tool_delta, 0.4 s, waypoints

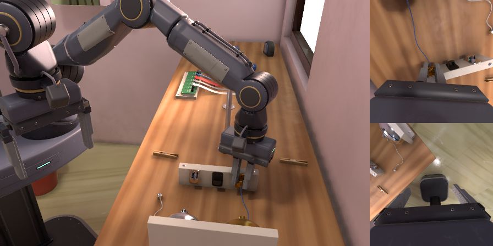R -223 328 449, 0 100 0, -71 0 -70, 110. L 125 497 573, -7 100 -5, -86 -4 50, 17. Camera 541, 0 51 86, 100 1 0

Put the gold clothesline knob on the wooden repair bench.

R500500500 L496494497496515475497
